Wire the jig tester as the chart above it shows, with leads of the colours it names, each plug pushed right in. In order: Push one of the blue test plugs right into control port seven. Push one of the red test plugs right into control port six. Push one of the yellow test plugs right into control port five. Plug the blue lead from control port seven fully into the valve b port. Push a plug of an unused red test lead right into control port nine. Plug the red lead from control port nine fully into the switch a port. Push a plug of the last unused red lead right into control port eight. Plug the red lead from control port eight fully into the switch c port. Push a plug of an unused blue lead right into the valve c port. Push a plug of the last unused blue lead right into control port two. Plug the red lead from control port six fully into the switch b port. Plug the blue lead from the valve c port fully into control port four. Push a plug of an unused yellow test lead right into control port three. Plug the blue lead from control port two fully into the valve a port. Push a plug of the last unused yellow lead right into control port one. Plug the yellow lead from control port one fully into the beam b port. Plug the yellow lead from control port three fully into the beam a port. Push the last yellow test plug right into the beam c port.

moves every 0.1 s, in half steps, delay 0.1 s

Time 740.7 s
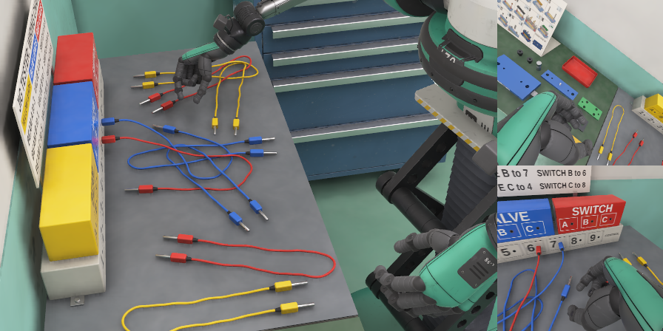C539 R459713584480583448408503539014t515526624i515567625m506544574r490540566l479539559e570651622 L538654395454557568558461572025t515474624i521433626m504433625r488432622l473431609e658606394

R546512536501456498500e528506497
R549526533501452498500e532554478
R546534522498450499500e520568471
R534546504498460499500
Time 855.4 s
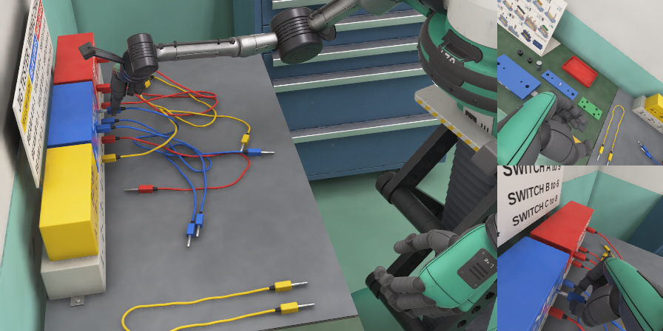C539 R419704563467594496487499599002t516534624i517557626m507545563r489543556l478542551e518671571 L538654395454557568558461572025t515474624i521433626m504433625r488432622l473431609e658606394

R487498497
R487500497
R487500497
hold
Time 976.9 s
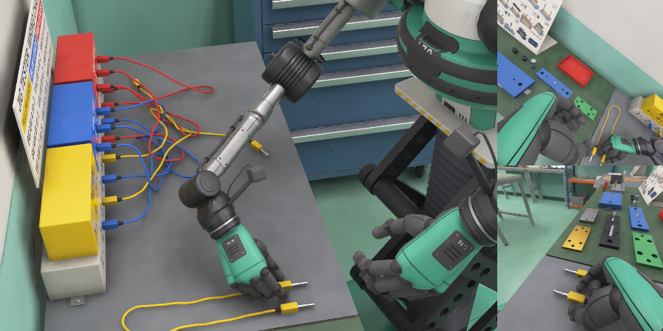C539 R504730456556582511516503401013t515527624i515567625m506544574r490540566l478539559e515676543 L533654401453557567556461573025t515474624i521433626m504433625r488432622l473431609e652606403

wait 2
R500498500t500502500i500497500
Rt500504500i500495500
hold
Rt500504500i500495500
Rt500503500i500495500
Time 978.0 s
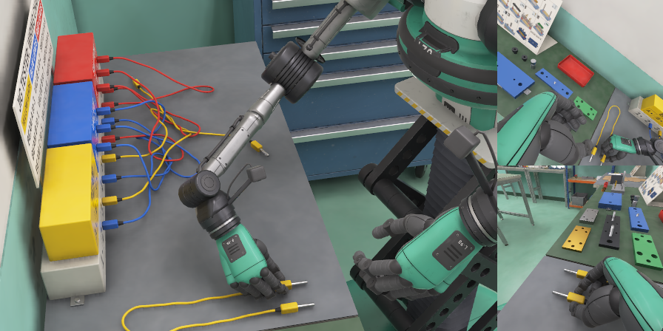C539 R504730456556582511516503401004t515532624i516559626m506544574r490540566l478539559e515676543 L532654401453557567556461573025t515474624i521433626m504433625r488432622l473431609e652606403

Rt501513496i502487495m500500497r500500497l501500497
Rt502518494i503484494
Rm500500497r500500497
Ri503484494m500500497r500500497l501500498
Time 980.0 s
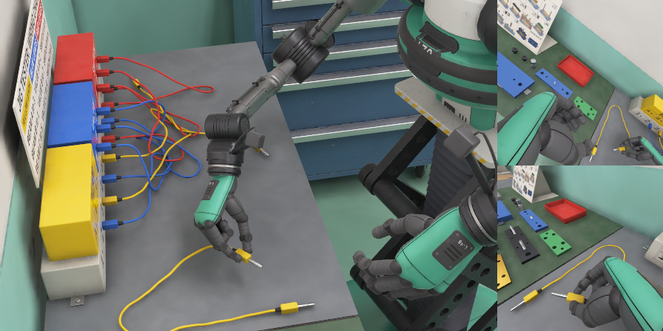C539 R486717463543582462423511438002t515534624i517557626m506545563r490543556l478541551e521683572 L532654401453557567556461573025t515474624i521433626m504433625r488432622l473431609e652606403

R458498522505568495500
R459500519505568495500
R459500517503568493500
R459502517501568494500
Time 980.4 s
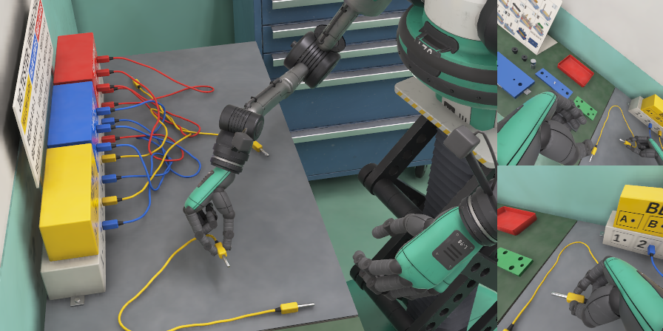C539 R476717466524582448403515480002t515534624i517557626m506545563r490543556l478541551e527687573 L532654402453557567556461573025t515474624i521433626m504433625r488432622l473431609e652606403

R459502517501568494500e528518459
R461504517503568493500e520514453
R461504517502568491500e513508446
R462504514500568492500e492498453
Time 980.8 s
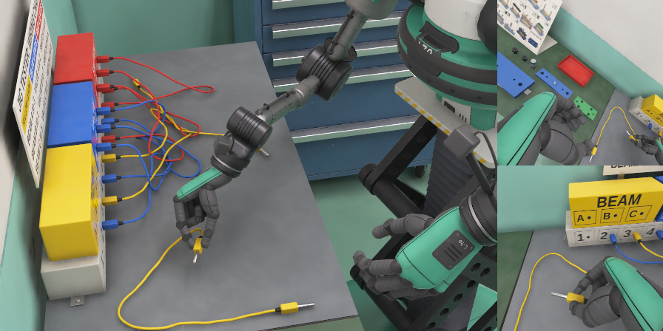C539 R467717470500581442405519526002t515534624i517557626m506545563r490543556l478541551e533691565 L533654402453557567556461573025t515474624i521433626m504433625r488432622l473431609e652606403

R461502511500568492500e465482461
R461504511500568492500e449472462
R459502511499568494500e450468458
R459504511497568495500e468474446
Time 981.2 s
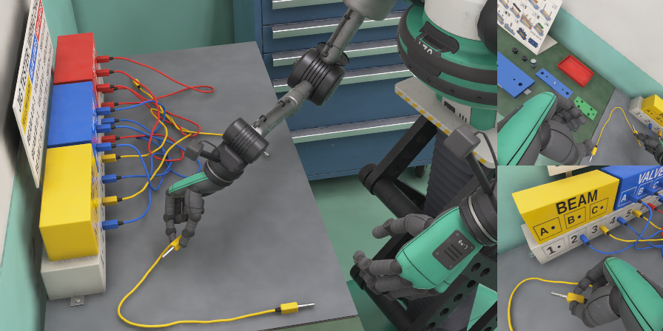C539 R458717473477581447429524567002t515534624i517557626m506545563r490543556l478541551e528688557 L532654401453557567556461573025t515474624i521433626m504433625r488432622l473431609e652606404

R457504510495566495500e482478430
R459508507495566495500e491476420
R456508506497568495500t504516495e487466415
R457512501497560497500e480456420
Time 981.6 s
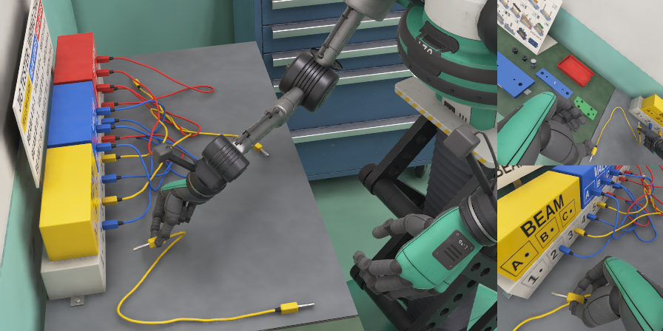C539 R448718475457581460468528591002t516534624i517557626m506545563r490543556l478541551e523683545 L533654401453557567556461573025t515474624i521433626m504433625r488432622l473431609e652606403

R460518495499542496500e472450437
R468516495500524498500e474458459
hold
R496502501500504500500
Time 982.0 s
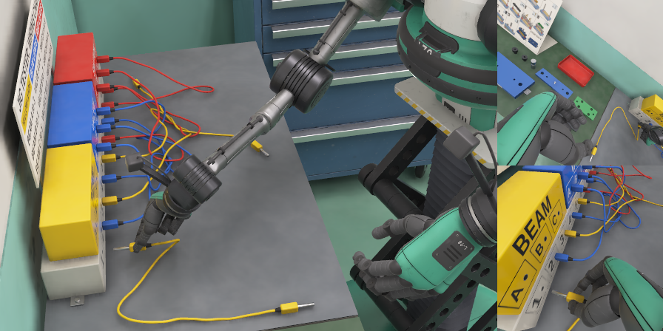C539 R440721475448581472494529596002t517534624i517557626m506545563r490543556l478541551e519674531 L532654401453557567556461573025t515474624i521433626m504433625r488432622l473431609e652606404

hold
hold
hold
Rt501516494
hold
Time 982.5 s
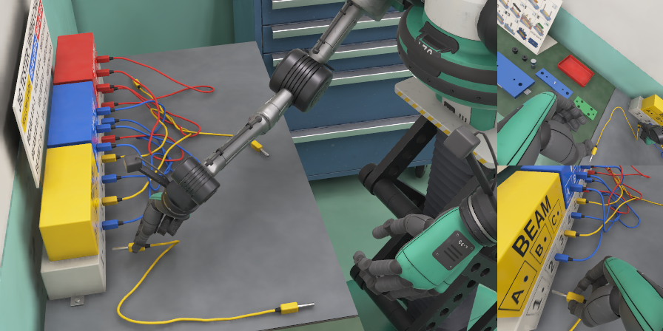C539 R440721475448581473495529596002t518534624i517557626m506545563r490543556l478541551e518673530 L533654401453557567556461573025t515474624i521433626m504433625r488432622l473431609e652606404

hold
hold
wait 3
R498498500500498500500
R496498501500496500500
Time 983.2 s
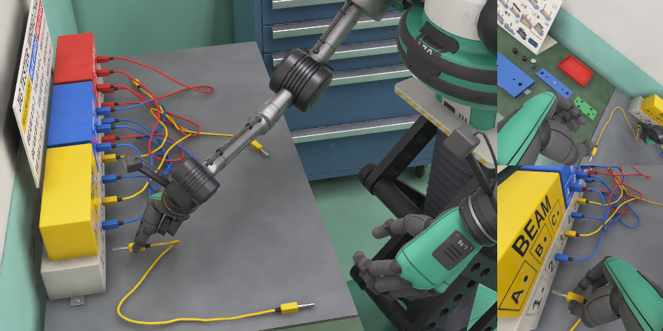C539 R440721475448581473495529596002t517534624i517557626m506545563r490543556l478541551e518673530 L532654401453557567556461573025t515474624i521433626m504433625r488432622l473431609e652606404

R492500502500494500500e490496508
R490500500500494500500e486492511
R488500501500494500500e486492509
R490500500502494500500
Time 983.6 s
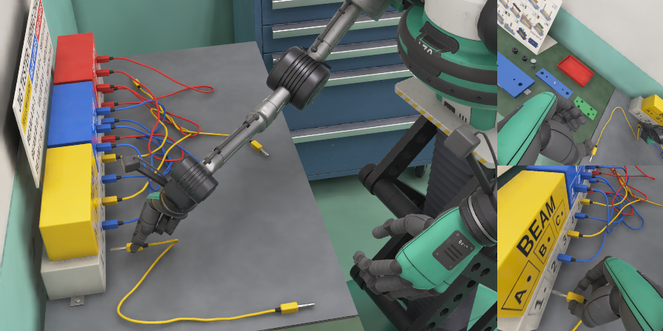C539 R439721476449581471492529595002t517534624i517557626m506545563r490543556l478541551e517673532 L533654401453557567556461573025t515474624i521433626m504433625r488432622l473431609e652606404

R490500502502494500500
R492500500
R492500500
R491498498
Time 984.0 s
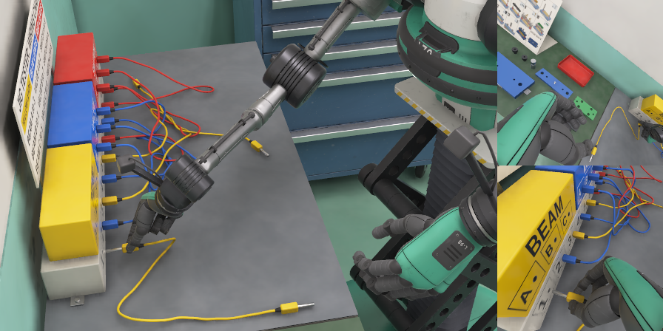C539 R437721476450582470488528595002t517534624i517557626m506545563r490543556l478541551e515672532 L532654401453557567556461573025t515474624i521433626m504433625r488432622l473431609e652606404

R492500500
R491500498t500516495
R491498498
R491498498
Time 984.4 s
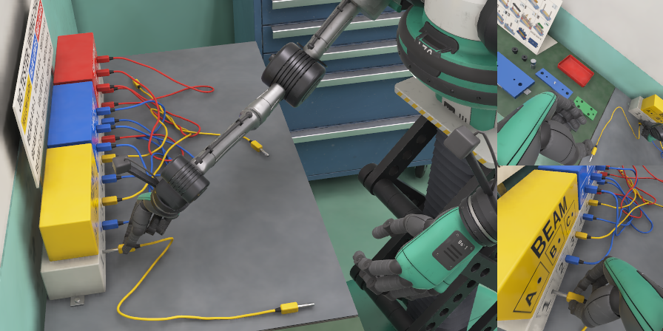C539 R435721475450582470488528595002t517534624i517557626m506545563r490543556l478541551e515670531 L532654401453557567556461573025t515474624i521433626m504433625r488432622l473431609e652606404

R491500498e491486496
R489500498e489484496
R487498499e489484496
R489500498e490486494
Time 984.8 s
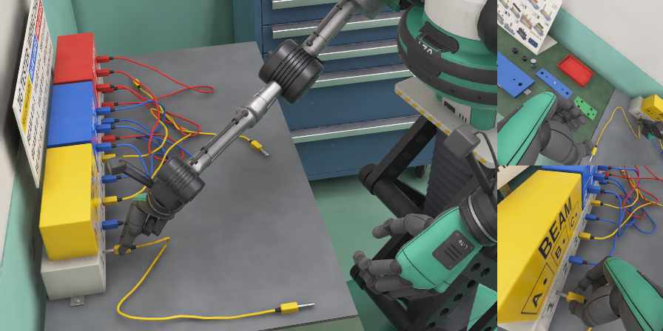C539 R433721475450581470489528595002t516534624i517557626m506545563r490543556l478541551e513668530 L533654401453557567556461573025t515474624i521433626m504433625r488432622l473431609e652606404

R489500498e490486494
R491500498
hold
R496500499
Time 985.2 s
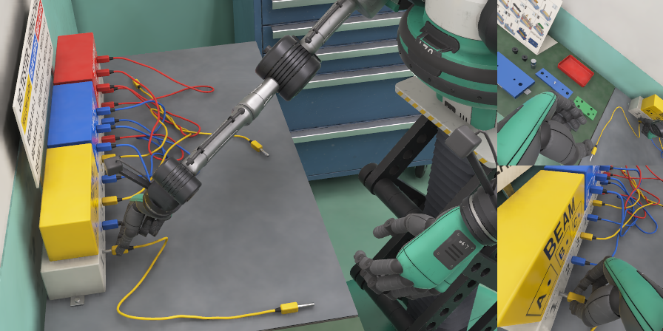C539 R432721475450581470489528595002t516534624i517557626m506545563r490543556l478541551e512665529 L533654402452557567556461573025t515474624i521433626m504433625r488432622l473431609e652606403

hold
Rt502513496i502486495
Rt501506498i501494498
Rt500499500i500501500
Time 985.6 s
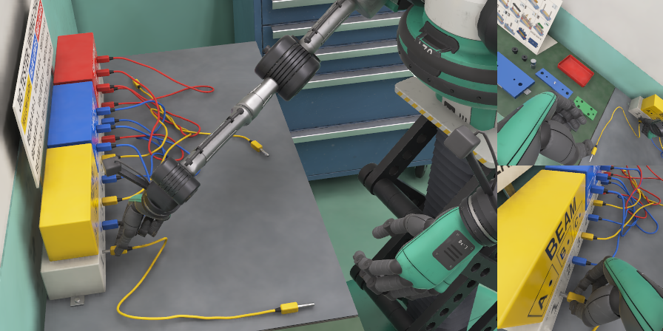C539 R431721475450582470489528595002t516534624i517557626m506545563r490543556l478541551e512665529 L533654401453557567556461573025t515474624i521433626m504433625r488432622l473431609e652606403

hold
Rt500498500i500501500
Rt500498500i500502500
Rt500496500i499503500
Rt500497500i499503500
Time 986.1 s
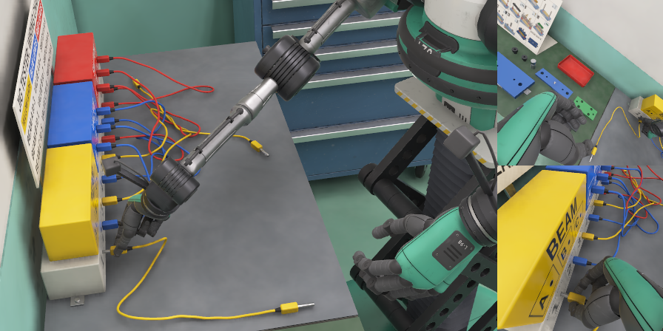C539 R431721475450581470489528595006t516532624i517560626m506545563r490543556l478541551e512665529 L532654401453557567556461573025t515474624i521433626m504433625r488432622l473431609e652606403

Rt500499500i499503500m500500502r500499502l500499502
Rm500498507r500498506l501498505
Rm500499504r500499504l500499504
Ri499501499m500499507r500497504
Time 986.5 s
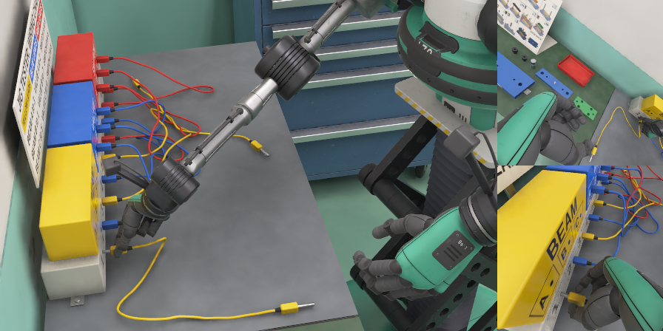C539 R431721475450581470489528595010t516529624i516564626m506544565r490542558l478540553e512665529 L532654401453557567556461573025t515474624i521433626m504433625r488432622l473431609e652606403

R504498501m500500505r500498504l500500502
R511500502m500500505
R519500504498498502500
R524502505499498504500m500500502r500500502l500500502
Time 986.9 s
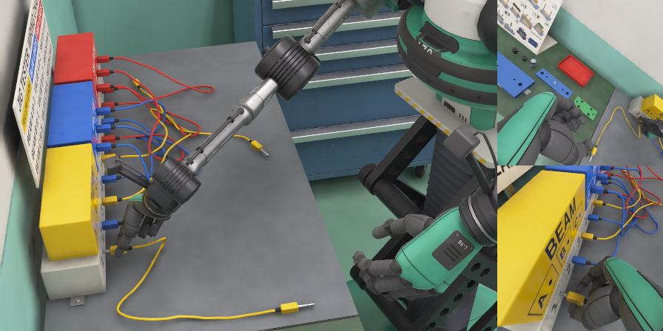C539 R432721475450581470489528595010t516530624i515565625m506543572r490539563l478540556e512666530 L532654401453557567556461573025t515474624i521433626m504433625r488432622l473431609e652606403

R524502505499498506500
R517500502r500501501
Rr500501501l501500501
hold
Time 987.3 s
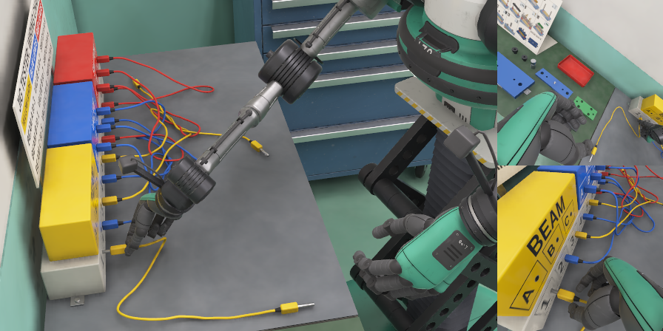C539 R436722476448580469486528595010t516530624i515565625m506543574r490539565l478540558e513671534 L533654402453557567556461573025t515474624i521433626m504433625r488432622l473431609e652606403

Rl501499501
R500500500t499504500i500497500
hold
Ri500496500
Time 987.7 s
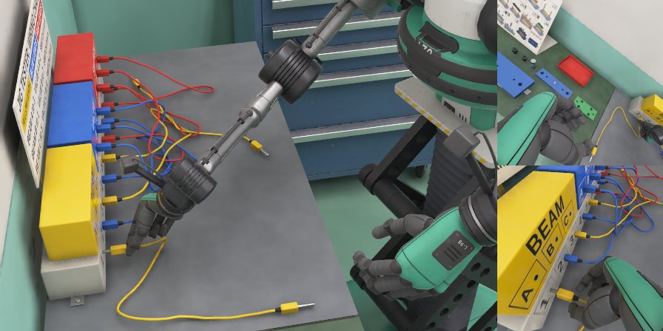C539 R436721475448580469486528595007t515531624i515564625m506543574r490540566l479539559e513671534 L532654401453557567556461573025t515474624i521433626m504433625r488432622l473431609e652606403

Rt500504500i500496500
Ri500496500
Rt500503500i500496500
Rt500504500i500496500
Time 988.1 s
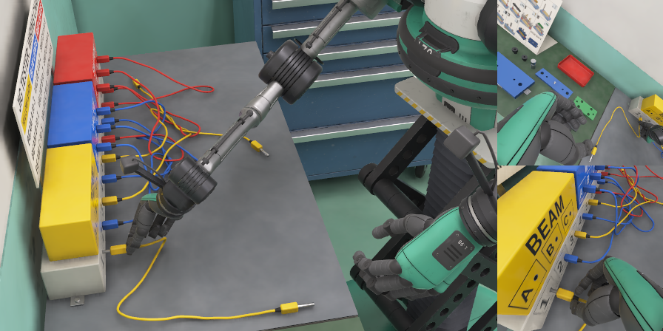C539 R436722475448580469486528595001t515535624i516559625m506543574r490540566l479539559e514671534 L532654401453557567556461573025t515474624i521433626m504433625r488432622l473431609e652606403

Ri500496500
Rt500499500i500498500
Rt501503498i501496498m500500499r500500499
Rt501507497i501493497m500500497r500500497l500500498
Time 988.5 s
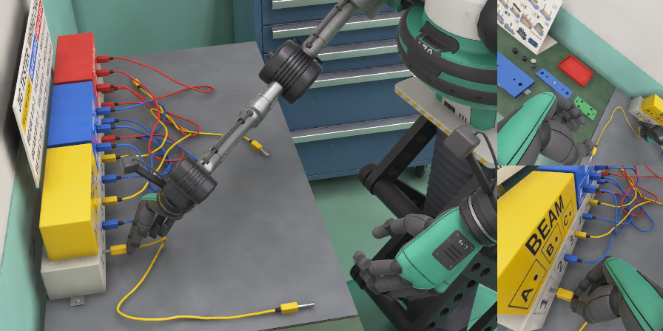C539 R437721475448580469486528595000t515536624i516557626m506543574r490540566l479539559e514671534 L533654401453557567556461573025t515474624i521433626m504433625r488432622l473431609e652606403

Rl501500497
R498498500t500505499i501495499m500500497r500500497
R494498499m500500497r500500497l501500497
R491500498m500500497r500500497
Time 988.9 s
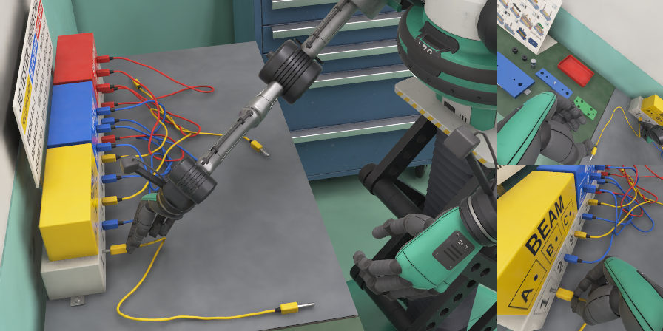C539 R436721475448580469486528595000t515538624i516556625m507543571r490540563l479539557e513671534 L533654401453557567556461573025t515474624i521433626m504433625r488432622l473431609e652606403

R489500496t501507498i501494498m500500497r500500497l500500498
R487500497t501509498i501492497m500500497r500500497l500501498
R483498498t502510497i502490496m500500497l500501498
R481498498t502511497i502489496m500500497r500501498l500501498
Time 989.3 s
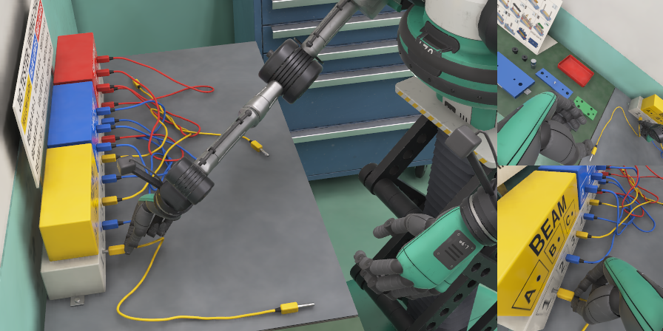C539 R435722475449580469487528595000t514539624i516556625m507544567r491540559l479540553e513670533 L533654402452557567556461573025t515474624i521433626m504433625r488432622l473431609e652606403

R479498498t502512496i502487495m500500497l500501498
R477498497i502486495r499501498
R479498497m500501498l500501499
R481498496t503512495r499501499l500501499
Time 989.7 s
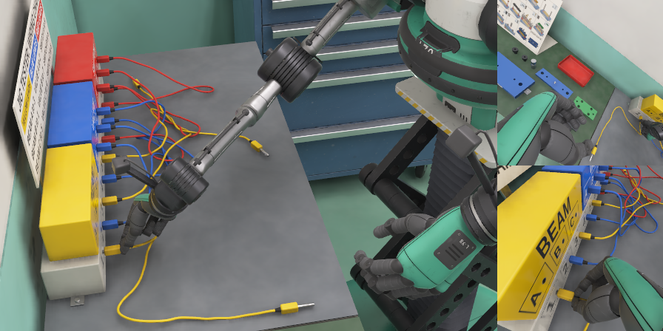C539 R433721475448580469487528595000t514539624i516556625m507544564r490541557l479541552e513668532 L533654402452557567556461573025t515474624i521433626m504433625r488432622l473431609e652606404

R483498498t503513495
R483498498
Rr500502499
R483498498
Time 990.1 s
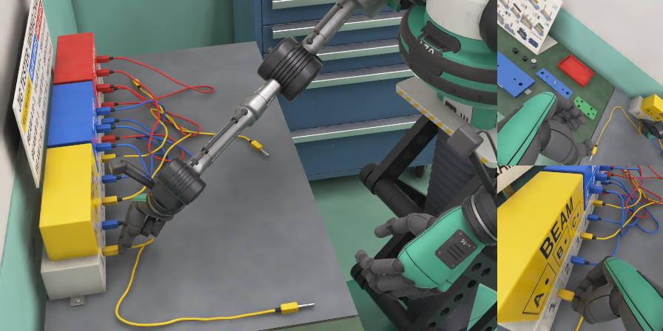C539 R432721475449580469487528595000t513539623i516556625m507545563r490542556l478542551e512667530 L533654402452557567556461573025t515474624i521433626m504433625r488432622l473431609e652606404

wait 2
R494498499t503511496i502488495
R502498500500500500500t502504499i501495498m500500502r500499502l501499503
R504498501t501493501i499506500m500499504r500498507
R506496501t501488501i499511501m500499506r500498506l501498507
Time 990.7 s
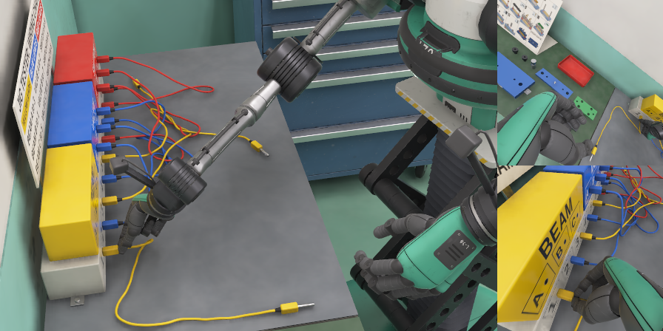C539 R433721475449580470487528595000t514539624i516556625m507545564r490542557l479541552e512668531 L532654401453557567556461573025t515474624i521433626m504433625r488432622l473431609e652606403

R519480502500496502500t501487500i499512500l500499504
R533464501500488502500t500492500i499508500r500500502
R540464497500468502500t500497500i500503500m500500502r500500502l500500502
R543474492503448503500m499500502r500500502e498530576
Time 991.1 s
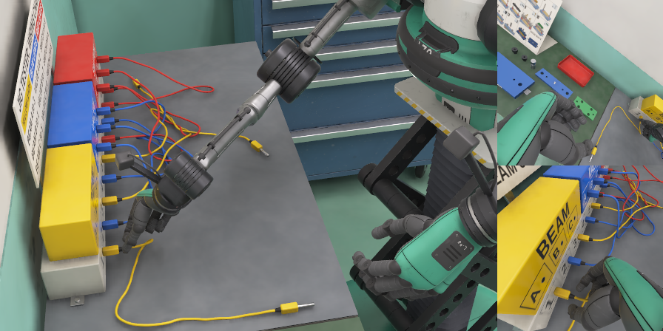C539 R436718475449580468484528595014t515527624i515567625m507544569r490541562l479540557e513671535 L532654401453557567556461573025t515474624i521433626m504433625r488432622l473431609e652606403

R544486488505438503500i500499500r500500502e495524581
R546490484505434503500m500500502r500500502l500500501
R545494482505434503500m500500502
R545492480503434505500m500500502r500499501
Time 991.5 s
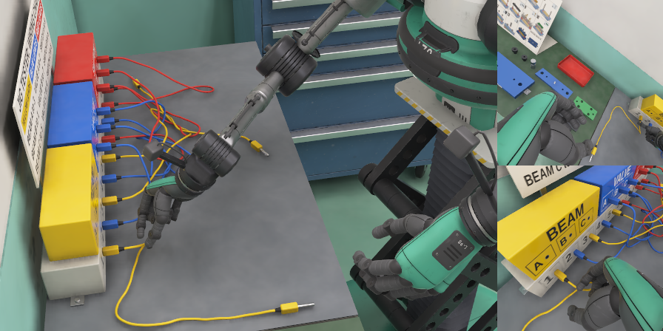C539 R446714472464581453448525582014t515526624i515567625m506544571r490541565l479539559e512676550 L532654402453557567556461573025t515474624i521433626m504433625r488432622l473431609e652606403

R545496480503434505500m500500502
R544498478501434506500m500500502e492494557
R544498478501434506500e491488551
R542498476499434506500e490486545
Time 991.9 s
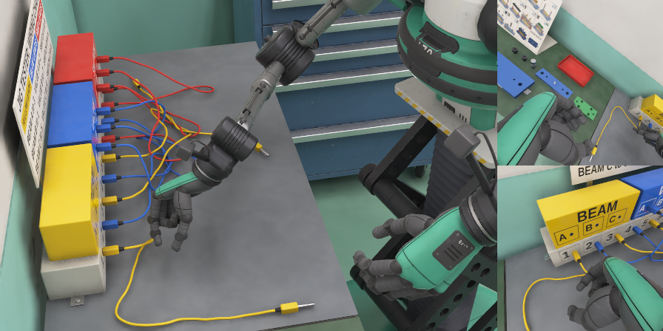C539 R456714467486581443416520550014t515526624i515567625m506543574r490540566l478539559e512677562 L533654401453557567556461573025t515474624i521433626m504433625r488432622l473431609e652606403

R542498476499434506500e490484537
R542498476499436504500e487482532
R543498474499436506500
R543498474499434506500
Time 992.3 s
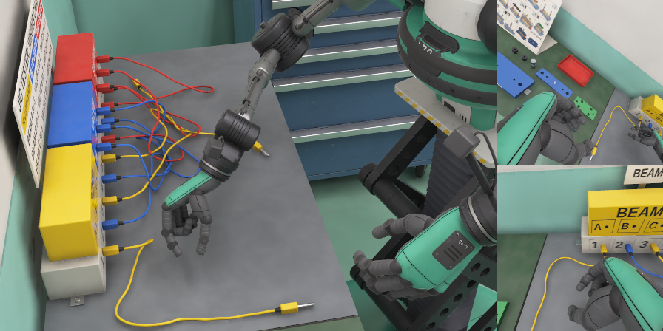C539 R465714462510581443402517508014t515526624i515567625m506543574r490540566l478539559e510673570 L533654401453557567556461573025t515474624i521433626m504433625r488432622l473431609e652606403

R543498474497434507500
R540498475497436505500
R541498472497436505500
R541498472497434505500
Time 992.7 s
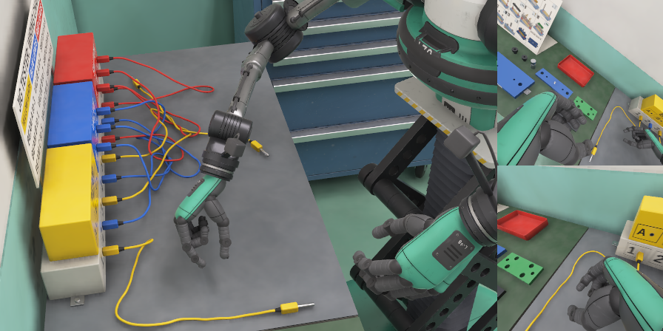C539 R476714457533582453410513458014t515526624i515567625m506543574r490540566l478539559e505668571 L533654402453557567556461573025t515474624i521433626m504433625r488432622l473431609e652606404

R543500472497434505500
R543500472497436505500
R543502470495436503500
R543504472494436501500
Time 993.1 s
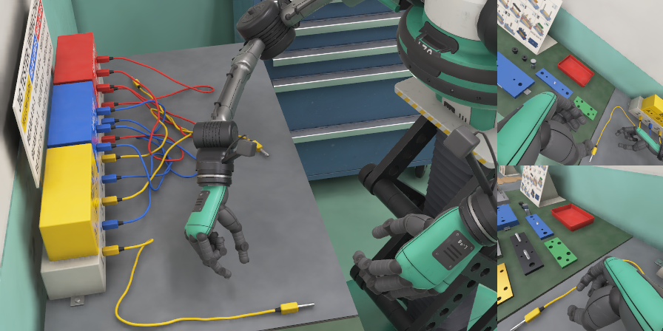C539 R484714452547582469434510426014t515526624i515567625m506543574r490540566l478539559e503665567 L532654401453557567556461573025t515474624i521433626m504433625r488432622l473431609e652606404

R543506472494436501500
R545512474495434503500
R544520476495434503500
R540528479497438503500
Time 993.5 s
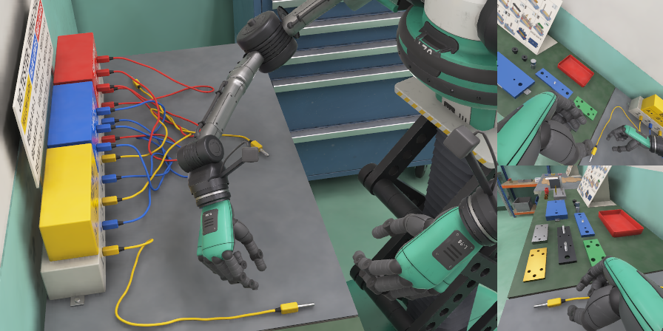C539 R494715447557582489473506404014t515526624i515567625m506543574r490540566l478539559e503666553 L532654402453557567556461573025t515474624i521433626m504433625r488432622l473431609e652606404

R532536487497450503500
R523540495498466502500
R510528500498484502500
R504512501500494500500
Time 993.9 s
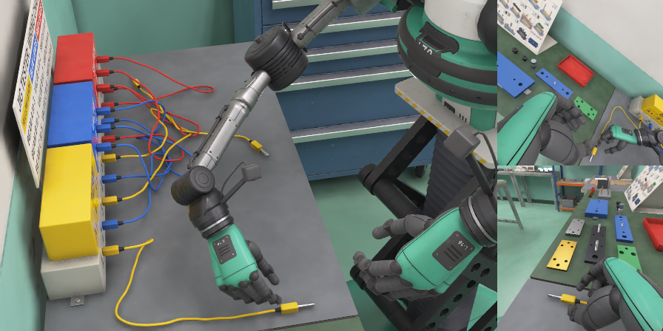C539 R500722445557582507509503400014t515526624i515567625m506543574r490540566l478539559e508666537 L533654401453557567556461573025t515474624i521433626m504433625r488432622l473431609e652606404

hold
hold
hold
R502500498500500502500
R505502497498500502500
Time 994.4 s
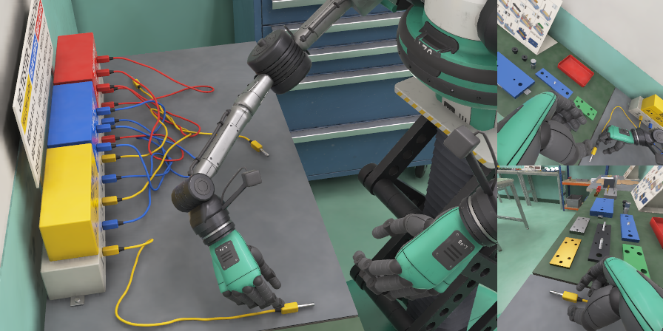C539 R501723445556582509511503401014t515526624i515567625m506543574r490540566l478539559e508665535 L533654401453557567556461573025t515474624i521433626m504433625r488432622l473431609e652606404

R507504494498498502500
R507506494499498504500
R509504494
R509506494501498504500
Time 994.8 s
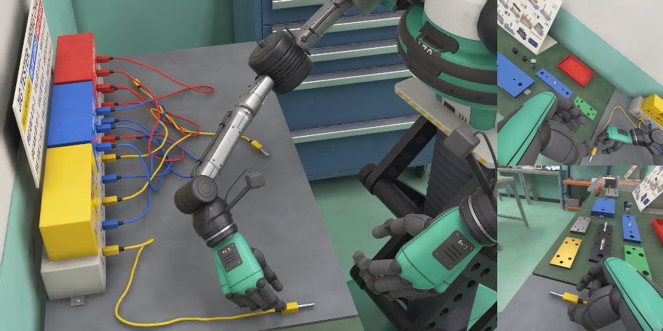C539 R502724444555583509512503401014t515526624i515567625m506543574r490540566l478539559e509666535 L532654401453557567556461573025t515474624i521433626m504433625r488432622l473431609e652606404

R507506496501498504500
R507506496499498504500
R508508500498498502500
R508510500498498502500
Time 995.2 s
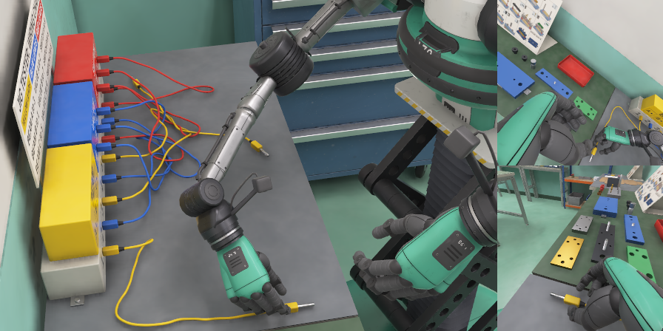C539 R504726443552585510513503401014t515526624i515567625m506543574r490540566l478539559e509666534 L532654401453557567556461573025t515474624i521433626m504433625r488432622l473431609e652606404

R506510501499498504500
R506510501
R504510501501498504500
R504510501500496502500
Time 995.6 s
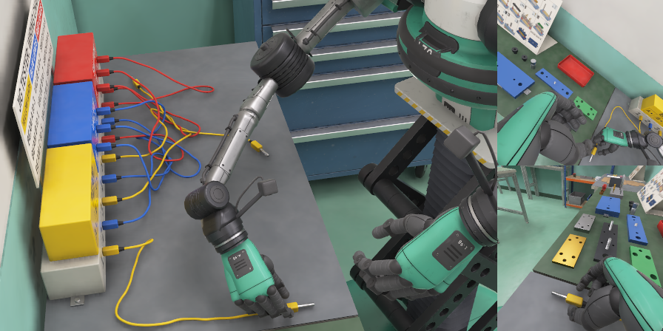C539 R505728443550586510515503401014t515526624i515567625m506543574r490540566l478539559e510667535 L532654401453557567556461573025t515474624i521433626m504433625r488432622l473431609e652606404

R502510500498498502500
R502510500
R500510500
R500500500
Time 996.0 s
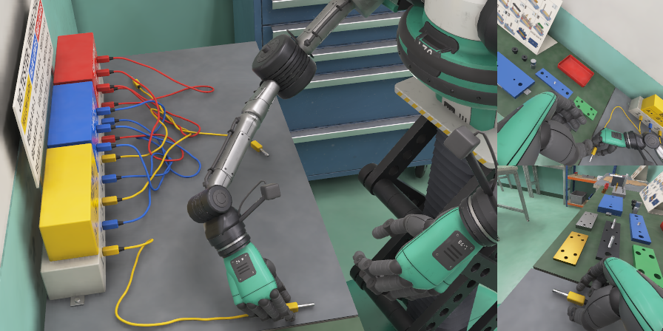C539 R505730443549587510516503401014t515526624i515567625m506543574r490540566l478539559e511668534 L532654401453557567556461573025t515474624i521433626m504433625r488432622l473431609e652606404

Rt499501500
hold
hold
hold
